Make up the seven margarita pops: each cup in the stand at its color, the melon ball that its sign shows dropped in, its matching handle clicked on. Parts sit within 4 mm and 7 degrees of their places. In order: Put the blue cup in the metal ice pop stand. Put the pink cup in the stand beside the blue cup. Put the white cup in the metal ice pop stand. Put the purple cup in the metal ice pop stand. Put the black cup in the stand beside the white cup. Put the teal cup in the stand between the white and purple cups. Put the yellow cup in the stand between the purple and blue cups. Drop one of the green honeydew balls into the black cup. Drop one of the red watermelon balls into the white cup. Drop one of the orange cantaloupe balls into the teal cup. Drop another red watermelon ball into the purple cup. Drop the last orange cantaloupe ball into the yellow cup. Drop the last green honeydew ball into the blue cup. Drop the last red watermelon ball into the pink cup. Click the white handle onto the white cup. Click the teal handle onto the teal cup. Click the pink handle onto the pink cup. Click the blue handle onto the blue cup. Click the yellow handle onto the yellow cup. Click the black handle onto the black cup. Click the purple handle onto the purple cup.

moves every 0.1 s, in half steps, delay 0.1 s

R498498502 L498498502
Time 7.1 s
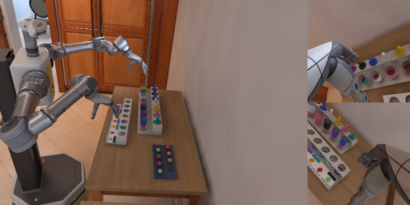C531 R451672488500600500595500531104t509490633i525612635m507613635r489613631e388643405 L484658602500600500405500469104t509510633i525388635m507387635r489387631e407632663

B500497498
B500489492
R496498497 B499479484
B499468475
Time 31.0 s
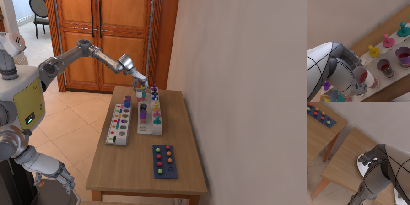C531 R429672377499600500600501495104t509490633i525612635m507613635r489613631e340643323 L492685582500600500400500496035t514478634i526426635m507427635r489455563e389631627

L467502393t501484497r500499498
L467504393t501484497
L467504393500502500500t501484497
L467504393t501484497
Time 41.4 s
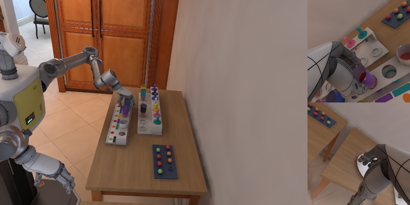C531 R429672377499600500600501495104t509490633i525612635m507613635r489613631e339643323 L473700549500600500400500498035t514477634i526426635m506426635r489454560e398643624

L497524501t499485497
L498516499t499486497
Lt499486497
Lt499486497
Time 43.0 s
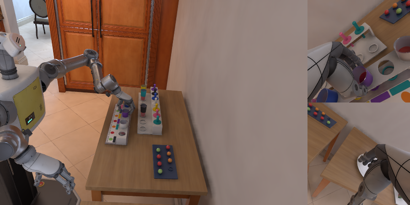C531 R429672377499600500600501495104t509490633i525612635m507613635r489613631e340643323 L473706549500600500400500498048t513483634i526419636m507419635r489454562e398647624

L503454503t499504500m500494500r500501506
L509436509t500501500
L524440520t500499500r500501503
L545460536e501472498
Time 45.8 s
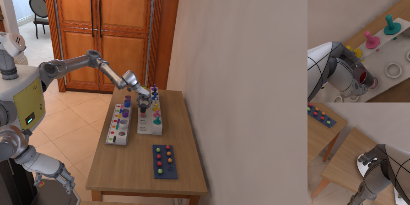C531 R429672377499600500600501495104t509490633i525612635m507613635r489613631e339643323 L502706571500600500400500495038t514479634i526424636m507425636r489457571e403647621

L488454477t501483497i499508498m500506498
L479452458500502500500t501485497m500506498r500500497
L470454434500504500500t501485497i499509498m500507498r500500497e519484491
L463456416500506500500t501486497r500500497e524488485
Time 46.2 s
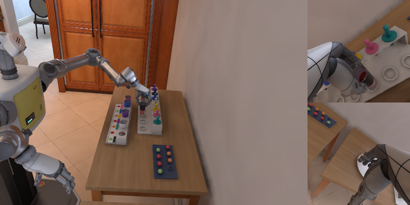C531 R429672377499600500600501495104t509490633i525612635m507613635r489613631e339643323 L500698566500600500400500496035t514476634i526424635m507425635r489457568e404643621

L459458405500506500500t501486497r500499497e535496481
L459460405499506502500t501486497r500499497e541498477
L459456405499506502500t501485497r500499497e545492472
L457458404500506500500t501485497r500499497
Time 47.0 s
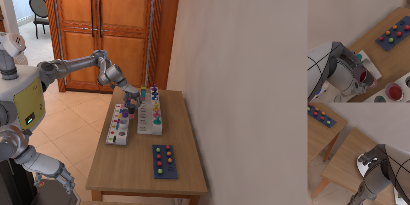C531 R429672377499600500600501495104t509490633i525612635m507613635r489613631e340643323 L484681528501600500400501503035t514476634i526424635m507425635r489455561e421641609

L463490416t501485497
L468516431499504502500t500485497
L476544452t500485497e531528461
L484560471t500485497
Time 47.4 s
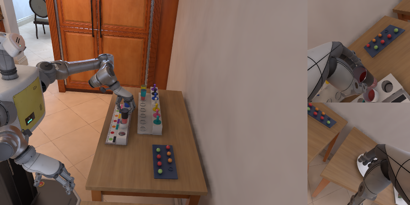C531 R429672377499600500600501495104t509490633i525612635m507613635r489613631e340643323 L475678507500600500400500508035t514476634i526424635m507425635r489453560e433642597

L491556487t500485497
L495540498t500485497
L497520501t500485497
Lt500485497
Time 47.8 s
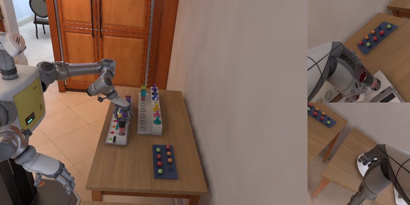C531 R429672377499600500600501495104t509490633i525612635m507613635r489613631e339643323 L473690503500600500400500508035t514476634i526424635m507425635r489453560e435650593

Lt500485497
Lt500485497
Lt500485497
Lt500485497
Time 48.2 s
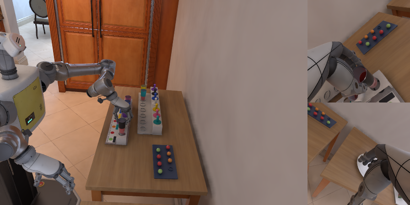C531 R429672377499600500600501495104t509490633i525612635m507613635r489613631e339643323 L473691503500600500400500508035t514476634i526424635m507425635r489453560e435650593

Lt500485497
L498496504t500485497
Lt500485497
Lt500485497
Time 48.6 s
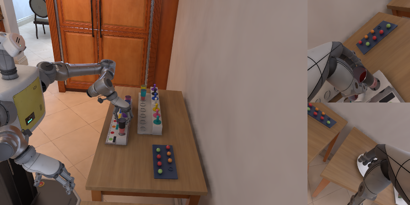C531 R429672377499600500600501495104t509490633i525612635m507613635r489613631e339643323 L473690503499600500400499508035t514476634i526424635m507425635r489453560e435650594

Lt500485497
Lt500485497
L499506502t500485497
L499518502t500485497
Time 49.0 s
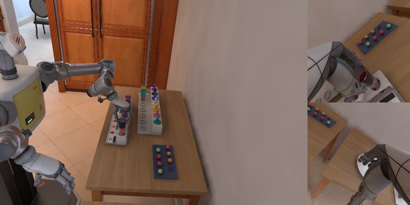C531 R429672377499600500600501495104t509490633i525612635m507613635r489613631e339643323 L473690503500600500400500508035t514476634i526424635m507425635r489453560e435650594

L498532504t500485497
L498544504t500485497
L497548503t500485497
L497542501t500485497
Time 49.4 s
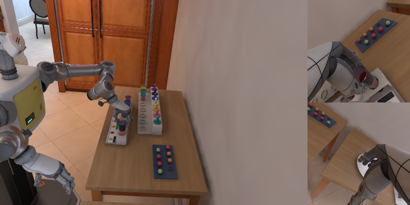C531 R429672377499600500600501495104t509490633i525612635m507613635r489613631e339643323 L473697503499600500400499508035t514476634i526424635m507425635r489453560e434655594

L497534501t500485497
L499524502t500485497
L499514502t500485497e498502504
Lt500485497e501500498
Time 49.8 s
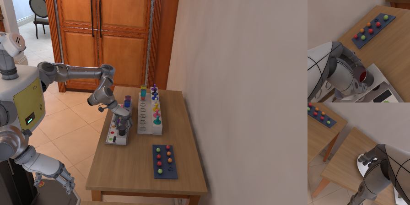C531 R429672377499600500600501495104t509490633i525612635m507613635r489613631e339643323 L473705503499600500400499508035t514476634i526424635m507425635r489453560e433660594

Lt500485497
L497498503t500485497
Lt500485497
Lt500493499i499504500m500504499
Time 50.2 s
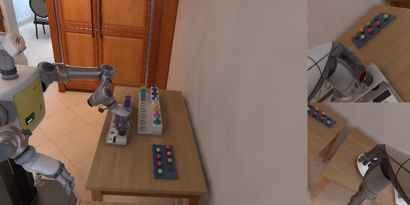C531 R429672377499600500600501495104t509490633i525612635m507613635r489613631e339643323 L473706503500600500400500508035t514476634i526424635m507425635r489453560e433660594

L499500502t500499500i500501500m500501500
Lt500501500i500499500m500499500
hold
Lt500500499i500499500m500499500
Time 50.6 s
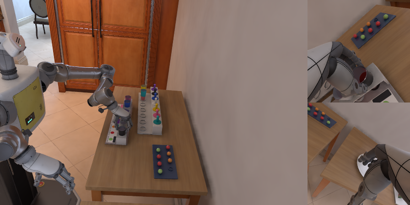C531 R429672377499600500600501495104t509490633i525612635m507613635r489613631e339643323 L473706503500600500400500508038t514478634i526424636m507424636r489453560e433660594

Lt500501500i500499500m500498500
Lt499504500i500495500m500495500
Lt499507500i500492500m500491500r500502505
L497488501t499509500i500489500m500489500
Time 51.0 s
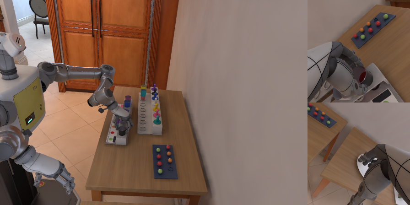C531 R429672377499600500600501495104t509490633i525612635m507613635r489613631e339643323 L473706503499600500400500508042t514480634i526421636m507421635r489453560e433660594

L497470501t499508500i500491500m500491500r500501506
L500452511r500501506
L503440523t500502500i499498500
L507446547r500501503e477454536
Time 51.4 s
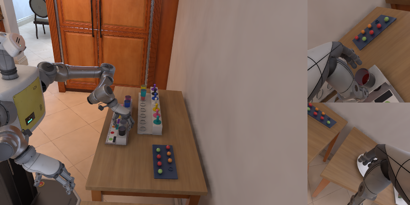C531 R429672377499600500600501495104t509490633i525612635m507613635r489613631e339643323 L474700504500600500400500508063t512489634i526410636m507410635r489455568e433657594

L513468578500498500500r500501502e452460562
L517490600500496500500e434470573
L521500610e426472572
L521502610501496498500e425472565
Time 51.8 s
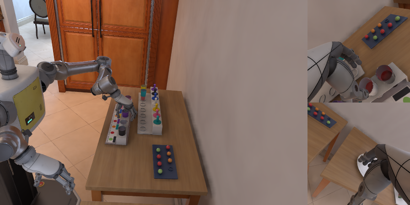C531 R429672377499600500600501495104t509490633i525612635m507613635r489613631e339643323 L476693518500600500400500507064t512490634i525409636m507409635r489457571e424649606

L521504610
L522502608500496500500
L521502610500496500500
L521502610500496500500
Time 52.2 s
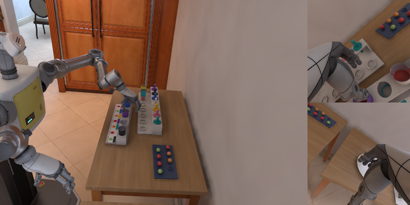C531 R429672377500600500600501495104t509490633i525612635m507613635r489613631e339643323 L481694542500600500400500505064t512490634i525409636m507409635r489457571e407642619

L521504610500496500500
L519504609501496498500
L519502609501496498500
L521502610e462470511
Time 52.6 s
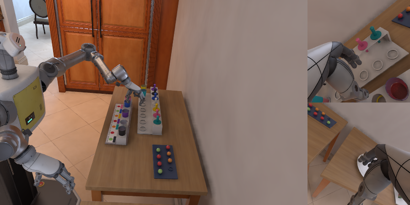C531 R429672377499600500600501495104t509490633i525612635m507613635r489613631e339643323 L486695566500600500400500502064t512490634i525409636m507409635r489457571e394636626

L522502608500496500500
L520502607501494498500
L519504609
L520502607500496500500
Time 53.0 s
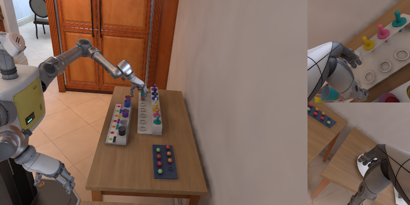C531 R429672377499600500600501495104t509490633i525612635m507613635r489613631e339643323 L491696589500600500400500499064t512490634i525409636m507409635r489457571e386630628

L520500607500496500500
L521502606501496498500
L520502601503496499500
L514502585
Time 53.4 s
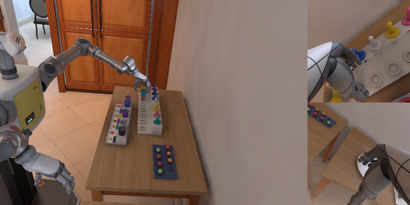C531 R429672377500600500600500495104t509490633i525612635m507613635r489613631e339643323 L496697613500600499400500497064t512490634i525409636m507409635r489457571e385630628

L510500561
L506498536501498498500
L501498513
hold
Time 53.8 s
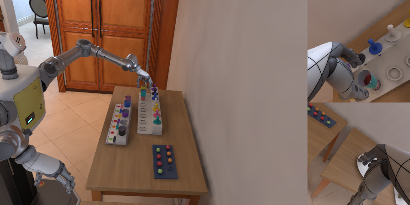C531 R429672377499600500600501495104t509490633i525612635m507613635r489613631e339643323 L499697627500600499400500496064t512490634i525409636m507409635r489457571e386631628

hold
hold
L498498499
hold
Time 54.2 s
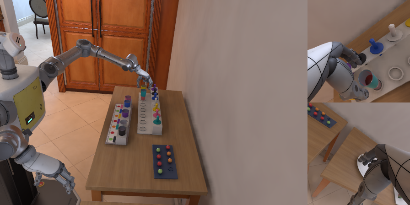C531 R429672377499600500600501495104t509490633i525612635m507613635r489613631e339643323 L499698627500600500400500495064t512490634i525409636m507409635r489457571e386631628

L499498497
L498498495
hold
hold
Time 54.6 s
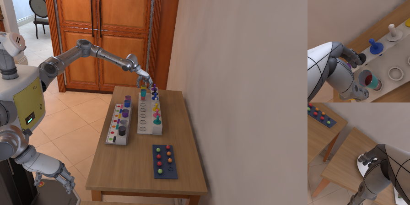C531 R429672377499600500600501495104t509490633i525612635m507613635r489613631e339643323 L499698627500600500400500495064t512490634i525409636m507409635r489457571e386631628

hold
L498514499t501496500i500503500m500504500
L500530500t501495500i500504500m500505500
L500538500t501495500i500504500m500505500
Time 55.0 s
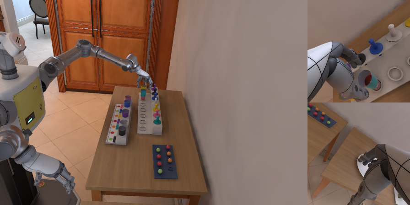C531 R429672377499600500600501495104t509490633i525612635m507613635r489613631e339643323 L499699627500600500400500495063t512489634i525410636m507410636r489457571e386632628

L499532502t501496500i500505500m500505500
L496518500t501496500i500505500m500505500
L496504498t501496500i500505500m500505500
Lt501496500i500506500m500505500
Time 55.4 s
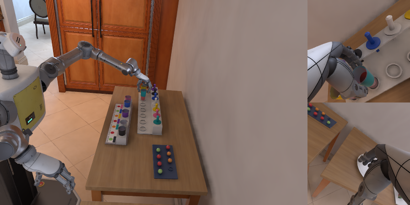C531 R429672377499600500600501495104t509490633i525612635m507613635r489613631e339643323 L499706627500600500400500495050t513483634i525416636m507417636r489457571e387635628

L498498499t501496500i500506500m500505500
Lt501496500i500506500m500505500
Lt501496500i500506500m500505500
Lt500501500i500501500m500506500
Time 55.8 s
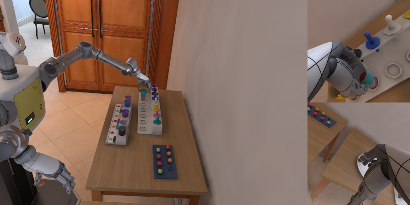C531 R429672377499600500600501495104t509490633i525612635m507613635r489613631e339643323 L499706627500600500400500495039t514478634i525423636m507423636r489457571e387635628

L498494499t500497499i500502499m500502499
L498482499t501490498i500504498m500503498r500500498e503486497
L496468494t501484497i499507498m500504497r500500497e501482498
L491460476500502500500t501485498m500505498r500500497
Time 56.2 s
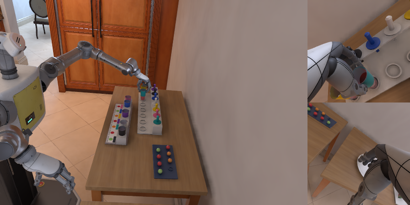C531 R429672377499600500600501495104t509490633i525612635m507613635r489613631e339643323 L499705627500600500400500495037t514478634i526425635m507426635r489457571e387634628

L485458456t501486498i499508499m500506499r500500497
L480462432500504500500t501487498r500500497
L475468414500506500500t501487497m500506498r500500497
L471472404500508500500t501486497r500499497
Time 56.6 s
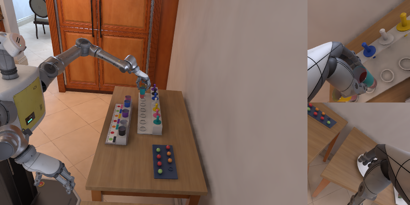C531 R429672377499600500600501495104t509490633i525612635m507613635r489613631e339643323 L497697618500600500400500497036t514477634i526425636m507425635r489457567e384629628

L470472401499508502500t501486497r500499497
L469472398499508502500t501486497r500499497
L470472397499508502500t501486497r500499497
L469470398498508499500t501486497
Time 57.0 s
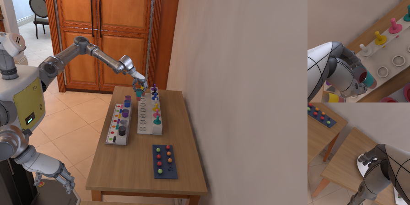C531 R429672377499600500600501495104t509490633i525612635m507613635r489613631e340643323 L491691597500600501400500502035t514477634i526425636m507426635r489456563e382627628

L469472398497508501500t501486497r500499499
L469472398499508502500t501486497r500498499
L471472399499508502500t501486497e530500492
L471470399498508499500t501487497e535506490
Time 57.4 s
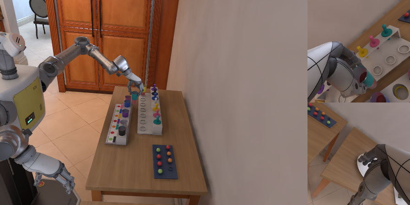C531 R428672377499600500600501495104t509490633i525612635m507613635r489613631e340643323 L485686578500600500400500507035t514477634i526425636m507426635r489454561e385627628

L471470399500508500500t501487497e546512486
L470474401499508502500t501486497e551514484
L470478401499508502500t501486497e558514478
L473492409499508502500t501486497
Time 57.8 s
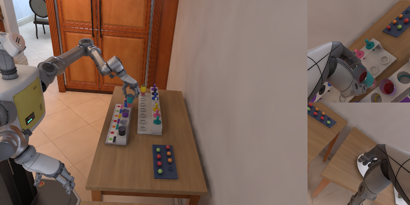C531 R429672377499600500600501495104t509490633i525612635m507613635r489613631e340643323 L478679553500600500401500514035t514477634i526425636m507426635r489453560e394628625

L476510421500508500500t501486497
L482536443t501486497
L487554466t501486498
L491552485497500501500t501486498
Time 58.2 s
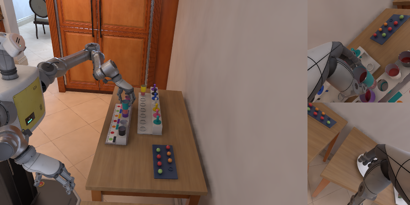C531 R429672377499600500600501495104t509490633i525612635m507613635r489613631e340643323 L474682536500600501402500518035t514477634i526425636m507426635r489453560e406634620

L495538496t501486498
L498518499t501486497
Lt501486497
L497498501t501486497
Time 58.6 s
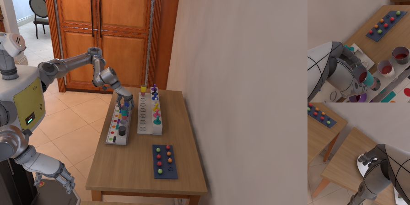C531 R429672377499600500600501495104t509490633i525612635m507613635r489613631e339643323 L473690534500600500402500518036t514477634i526425636m507426635r489453560e407640619

Lt501486497
Lt501486497
Lt501486497
Lt501486497
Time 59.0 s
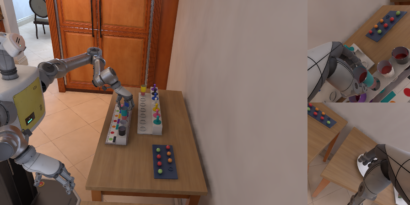C531 R429672377499600500600501495104t509490633i525612635m507613635r489613631e339643323 L473690534500600500402500518035t514477634i526425636m507426635r489453560e407640619

L498498504t501486497
Lt501486497
Lt501486497
Lt501486497
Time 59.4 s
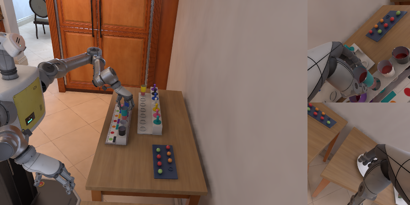C531 R429672377499600500600501495104t509490633i525612635m507613635r489613631e340643323 L473690534500600500402500519035t514477634i526425636m507426635r489453560e407640619

Lt501486497
L498504499t501486497
L499516497t501486497m499505499
L499532497t501486497
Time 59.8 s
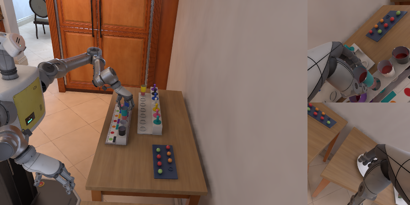C531 R429672377499600500600501495104t509490633i525612635m507613635r489613631e340643323 L473691534500600500402500518035t514477634i526425636m507426635r489453560e407640619

L498546499t501486497
L499548502t501487497m500506498
L499542502t501487497
L497532501t501487497
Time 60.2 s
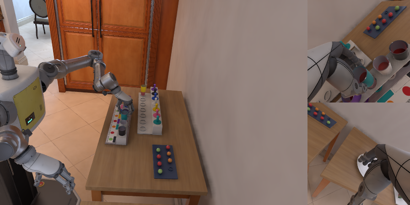C531 R429672377499600500600501495104t509490633i525612635m507613635r489613631e340643323 L473698533500600500402500518035t514477634i526425636m506425635r489453560e408646619

L496524500t501487498
L497514501t501487498
L498506499t501487498
Lt501486497i499508498
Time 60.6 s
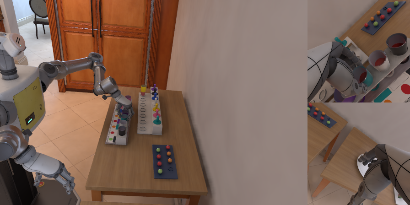C531 R429672377499600500600501495104t509490633i525612635m507613635r489613631e340643323 L473705533500600500402500518036t514477634i526425636m507426635r489453560e408650619

Lt501486497
Lt501486497
Lt500493499i500504499m500503499
L499500502t500501500i500500501m500501500
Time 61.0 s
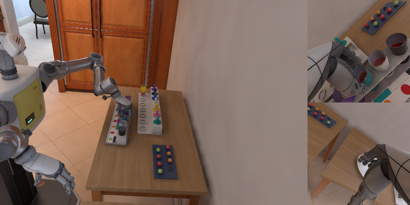C531 R429672377499600500600501495104t509490633i525612635m507613635r489613631e340643323 L473706533500600500402500518035t514477634i526425636m507426635r489453560e408651619

Li500499500m500499500
L497500501
Lt500500499i500499500m500499500
Lt500501500i500499500m500498500
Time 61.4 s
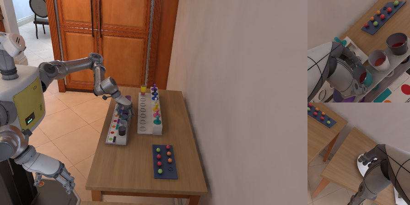C531 R429672377499600500600501495104t509490633i525612635m507613635r489613631e340643323 L473706533500600500402500518039t514479634i526424636m507425635r489453560e408651619

Lt499505500i500495500m500495500
Lt499507501i500491500m500490500r500502505
L497488501t498509500i500488500m500489500
L497470501t499508500i500490500m500490500r500501506e502478501
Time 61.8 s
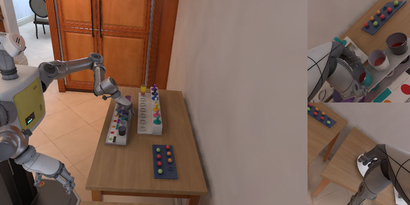C531 R429672377499600500600501495104t509490633i525612635m507613635r489613631e340643323 L473706533500600500402500518049t513483634i526418636m507419636r489454561e408651619

L500452509t499504500r500501506e498458504
L503438523t500501500r500501505
L507446547500498500500r500501504
L514470576500496500500r500501502
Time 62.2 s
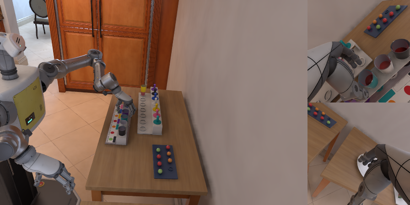C531 R429672377499600500600501495104t509490633i525612635m507613635r489613631e340643323 L474697535500600500402500518065t512490634i526409636m507409635r489456569e406643620

L519490599500494500500
L523500609500492500500
L523502609500492500500
L523502609501494498500
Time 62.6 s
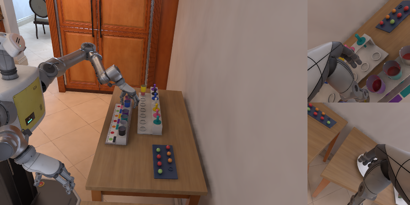C531 R428672377499600500600501495104t509490633i525612635m507613635r489613631e340643323 L478693555500600500401500514065t512490634i526409636m507409635r489457571e394635626

L522504608501494498500
L521504610500492500500
L521504610500492500500
L522502608501494498500
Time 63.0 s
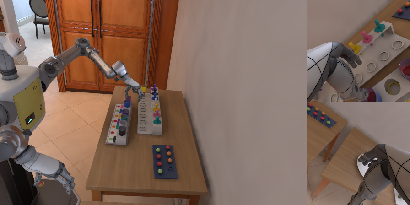C531 R429672377499600500600501495104t509490633i525612635m507613635r489613631e340643323 L483694578499600500400499509065t512490634i526409636m507409635r489457571e383629628

L523502609501494498500
L523502609501492498500e496492500
L522502606503492499500e503494499
L522502606503494499500
